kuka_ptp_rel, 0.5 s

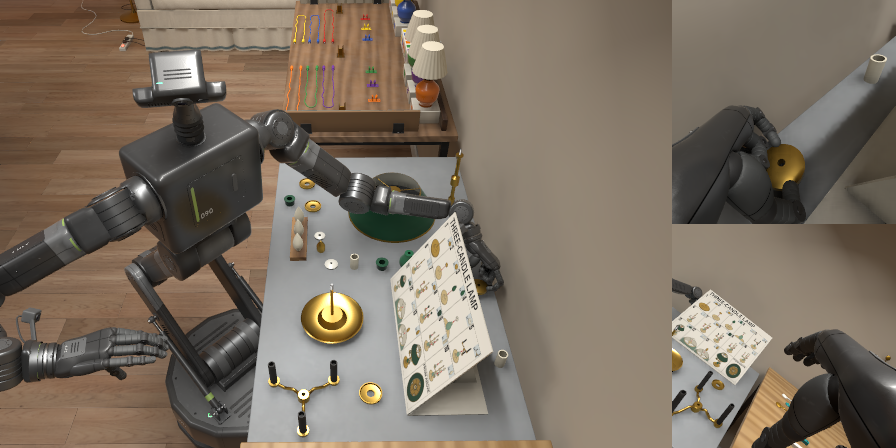R joints -48 65 68 113 146 -64 -63, 328 -372 341, 35 54 -77, 42 64 64, 96, tips 15 -12 123, 21 106 124, 4 106 125, -13 107 122, -28 104 102. L joints 34 31 13 55 53 -61 -7, 585 465 19, 15 -47 -87, -95 -30 0, 26, tips 17 -18 107, 17 -76 108, 6 -44 65, -10 -43 57, -22 -41 53. Torso joints 259. Base. Camera 968 -522 1197, -50 53 -69, 73 69 0

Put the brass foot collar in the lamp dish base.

L: PTP_REL {A1 -7.18, A2 6.49, A3 6.35, A4 6.83, A5 6.00, A6 -6.66, A7 -0.92}
L: GRIP(11.7)
L: SET_thumb({thumb_x -0.6, thumb_y -1.0, thumb_z 0.0})
L: SET_index({index_x -0.9, index_y 1.0, index_z 0.0})
L: SET_middle({middle_x -0.1, middle_y -1.0, middle_z -0.8})
L: SET_little({little_x -0.1, little_y -1.1, little_z -1.4})
